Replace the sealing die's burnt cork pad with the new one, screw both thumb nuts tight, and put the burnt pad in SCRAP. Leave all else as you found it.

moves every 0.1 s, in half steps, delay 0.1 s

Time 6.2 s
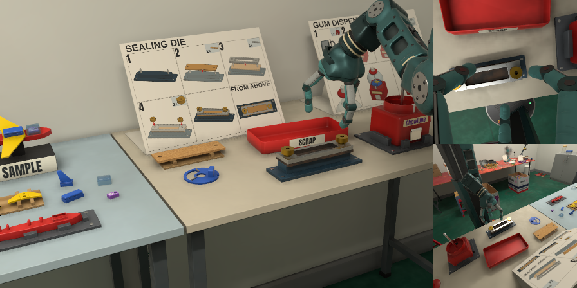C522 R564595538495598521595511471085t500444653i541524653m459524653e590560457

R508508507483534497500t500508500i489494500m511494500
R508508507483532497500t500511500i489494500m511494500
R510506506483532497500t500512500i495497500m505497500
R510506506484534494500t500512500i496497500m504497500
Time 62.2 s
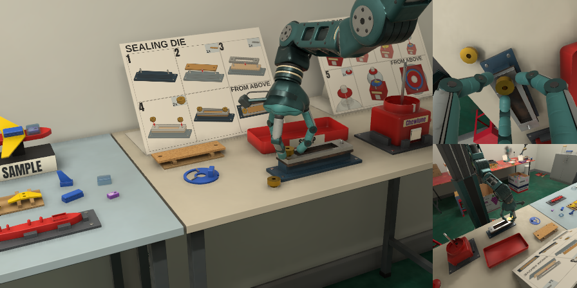C522 R535612525504600506557493581040t500471652i524514652m475514652e571536479

R500500500501606502500
R500502500501604502500
R502502499500604500500
R502500499502606499500
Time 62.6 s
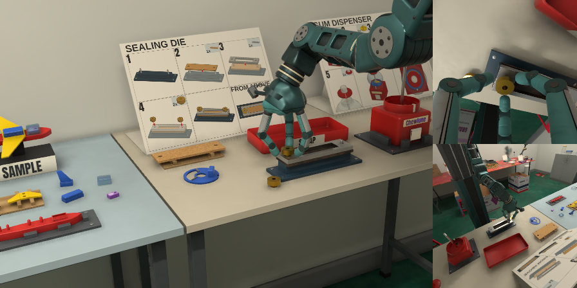C522 R535612526507600501598493517040t500471652i524514652m475514652e576543469

R500500500502602499500
R498500501500584500500
R498500501501562502500
R499500498502534499500
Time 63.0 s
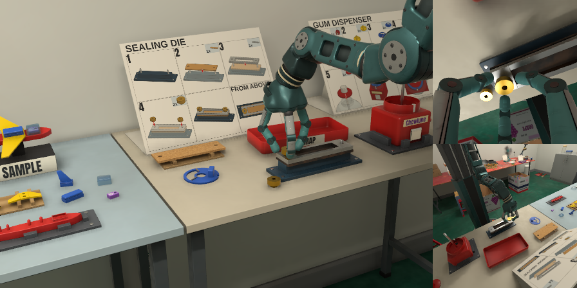C522 R535612526506600496585492448040t500471652i524514652m475514652e578547461

R500500500502512499500
R500500500500502500500
hold
hold
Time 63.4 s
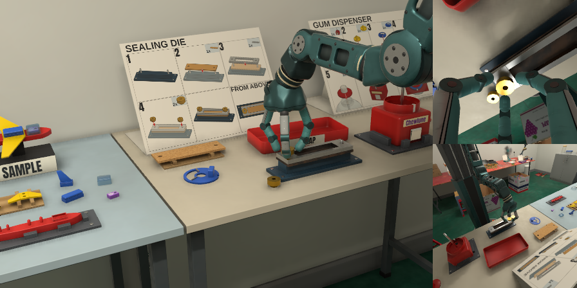C522 R535612526505600495576493435040t500471652i524514652m475514652e578547460

hold
hold
R502500499
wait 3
Rt500504500i496497500m504498500
hold
R500500500500498500500t500504500i495497500m504498500
Rt500504500i495497500m504498500
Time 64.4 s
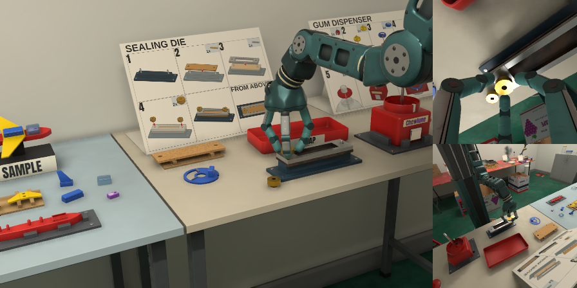C522 R536612525505600495576493436034t500474652i521512653m477513652e578548459

R500498500500496500500t500504500i495497500m504498500
R500498500500494500500t500504500i495497500m504498500
R497500499500488500500t500499500i500500499m504498500
R497500499500476500500t500505498i492496496m506496497
